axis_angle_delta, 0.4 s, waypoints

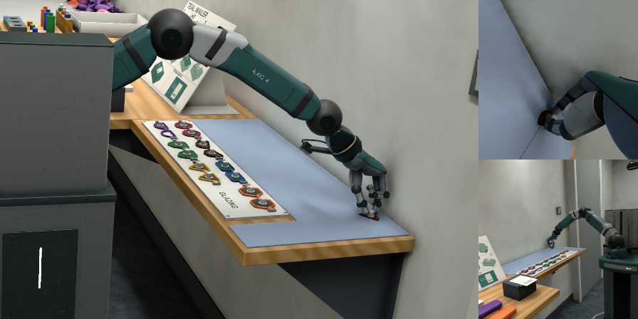R -121 -702 17, -33 -9 -94, 15 -99 4, 2, tips 15 34 124, 16 57 125, 7 43 72. Base. Camera -1481 192 653, 87 -37 -33, -35 -93 11

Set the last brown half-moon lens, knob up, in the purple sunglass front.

position: 0.1 0.0 0.0; rotation: 0.03 -0.65 -0.76 7.0; gripper: 0.0; thumb: 0.1 1.0 -0.3; index: 0.2 -0.9 -0.3; middle: 0.0 0.0 -0.4
base: 0.0 0.0 -0.1
